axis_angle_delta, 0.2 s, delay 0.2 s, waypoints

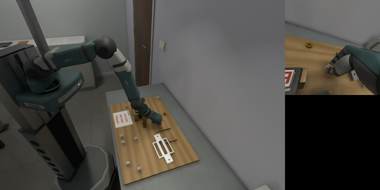R 624 170 41, 1 24 -97, 100 -6 0, 3, tips 15 34 125, 15 60 126, 6 44 74. Base. Camera 667 -475 773, -17 77 -61, 98 22 1

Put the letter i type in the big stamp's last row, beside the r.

position: -2.5 -1.9 3.4; rotation: -0.82 -0.08 -0.57 0.1; gripper: 0.0; thumb: 0.0 0.3 -0.1; index: 0.0 -0.3 -0.1; middle: 0.0 0.0 -0.2
base: 0.0 0.0 0.1
